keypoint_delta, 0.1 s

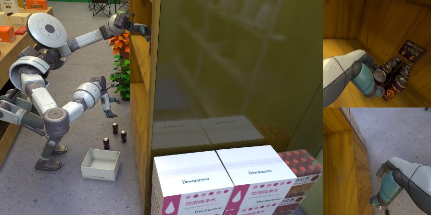R -264 948 1336, 51 69 51, -19 67 -72, 78, tips 21 9 153, 30 107 155, 6 108 155. L -25 491 1577, 74 59 -33, -39 -3 -92, 63, tips 21 -16 153, 30 -99 154, 6 -99 155. Base. Camera 1657, 4 56 83, 100 -7 0

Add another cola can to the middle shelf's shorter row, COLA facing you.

R500500500500497503499503497t500500501i500500500m500500500 L496498502502500504499500495t500499500i500500500m500500500 B500500500
